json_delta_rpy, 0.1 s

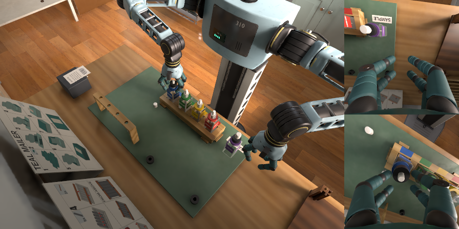R 341 -92 948, -1 0 -100, -47 88 0, 39, tips 18 -27 131, 19 28 131, -19 27 131, -19 -26 131. L 410 363 1025, 0 0 -100, -9 100 0, 24, tips 18 20 131, 19 -20 131, -19 -20 131, -19 20 131. Base. Camera 793 360 1659, -40 -40 -83, -71 70 1

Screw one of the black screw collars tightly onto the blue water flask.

{"right": {"position": {"x": -3.2, "y": 2.5, "z": -0.1}, "rotation": {"roll": 0.0, "pitch": 0.0, "yaw": 11.9}}}
